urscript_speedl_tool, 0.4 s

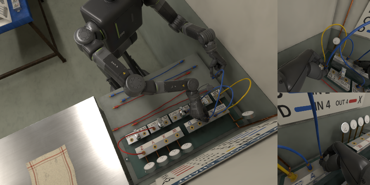R 321 945 214, 65 71 -27, -33 -6 -94, 0, tips 18 38 123, 16 60 125, 7 45 63, -10 44 56, -22 42 51. L 377 881 445, -19 72 -67, -96 0 28, 2, tips 15 -35 124, 16 -58 126, 7 -45 63, -10 -43 56, -22 -42 51. Base. Camera 1076, -6 93 37, 100 7 0

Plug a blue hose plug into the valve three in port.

speedl(in_tool([-0.012, -0.006, 0.011, -0.01, 0.00, 0.00]), a=5) # right
rq_move(255) # right
set_thumb([0.000, 0.000, 0.000]) # right
set_index([0.000, 0.000, 0.000]) # right
set_middle([0.000, 0.000, 0.000]) # right
set_ring([0.000, 0.000, 0.000]) # right
set_little([0.000, 0.000, 0.000]) # right
speedl(in_tool([0.000, 0.000, 0.000, 0.00, 0.00, 0.00]), a=5) # left
rq_move(255) # left
set_thumb([0.000, 0.000, 0.000]) # left
set_index([0.000, 0.000, 0.000]) # left
set_middle([0.000, 0.000, 0.000]) # left
set_ring([0.000, 0.000, 0.000]) # left
set_little([0.000, 0.000, 0.000]) # left
set_base([0.000, 0.000, 0.000])
